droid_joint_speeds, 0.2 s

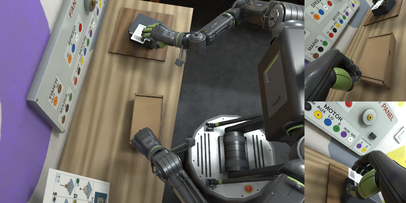R joints 9 47 -32 124 -23 -74 73, 494 -308 910, 53 -23 -82, 75 -31 58, 36, tips 15 22 124, 21 72 125, 4 72 125, -13 73 122, -27 74 110. L joints 82 55 -96 110 78 -32 4, 483 123 928, 10 -14 -98, -59 79 -17, 0, tips 15 -41 123, 22 -51 125, 4 -49 125, -13 -51 122, -27 -53 109. Torso joints 433. Base. Camera 461 416 1973, 1 -39 -92, -100 -3 1

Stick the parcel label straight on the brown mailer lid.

[-0.18, -0.13, -0.10, -0.19, -0.62, 0.17, 0.28, 0.63, 0.000, 0.000, 0.000, 0.000, 0.000, 0.000, 0.000, 0.000, 0.000, 0.000, 0.000, 0.000, 0.000, 0.000, 0.000, 0.00, 0.00, 0.00, 0.00, 0.00, 0.00, 0.00, 1.00, 0.000, 0.000, 0.000, 0.000, 0.000, 0.000, 0.000, 0.000, 0.000, 0.000, 0.000, 0.000, 0.000, 0.000, 0.000, 0.000, 0.000, 0.000, 0.00]
